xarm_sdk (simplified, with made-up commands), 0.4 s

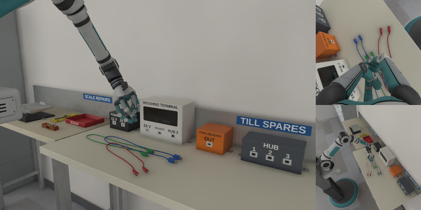R 619 -143 176, -8 -57 -82, 9 81 -58, 35, tips 0 30 95, -3 2 130, 13 19 147, -13 19 147, 15 6 113. Base. Camera -189 -672 438, 87 45 -21, 46 -89 0
arm.set_servo_cartesian([618.9, -143.0, 175.6, -144.8, -0.6, 173.2])
arm.set_gripper_position(187)
arm.move_thumb(0.0, 30.3, 94.6)
arm.move_index(-3.5, 2.2, 129.8)
arm.move_middle(13.5, 18.6, 146.7)
arm.move_ring(-13.5, 18.6, 146.7)
arm.move_little(15.1, 6.5, 113.2)
base.move(0.0, 0.0, 0.0)

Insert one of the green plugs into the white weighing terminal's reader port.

arm.set_servo_cartesian([675.3, -123.9, 106.8, -138.8, -0.3, 172.5])
arm.set_gripper_position(180)
arm.move_thumb(0.0, 28.4, 100.7)
arm.move_index(-16.0, 5.5, 114.7)
arm.move_middle(13.2, 18.4, 146.6)
arm.move_ring(-13.2, 18.4, 146.6)
arm.move_little(18.5, 6.1, 109.5)
base.move(-0.1, -0.1, 0.0)
